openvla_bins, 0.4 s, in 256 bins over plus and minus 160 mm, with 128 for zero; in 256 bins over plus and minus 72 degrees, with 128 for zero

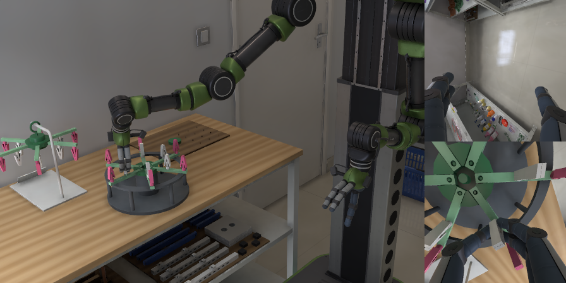R -306 89 1826, 3 94 33, 29 31 -91, 3, tips 0 -10 145, 12 10 146, -12 10 145. L 367 209 1520, -47 87 -15, 54 42 73, 126, tips 0 75 145, 12 -74 147, -12 -74 147. Base. Camera 955, -5 -91 -41

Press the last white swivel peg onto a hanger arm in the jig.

129 128 129 128 128 128 0 128 129 128 128 126 128 128 127 128 128 128 128 128 128 128 255 128 128 128 128 128 128 128 128 128 128 128 128
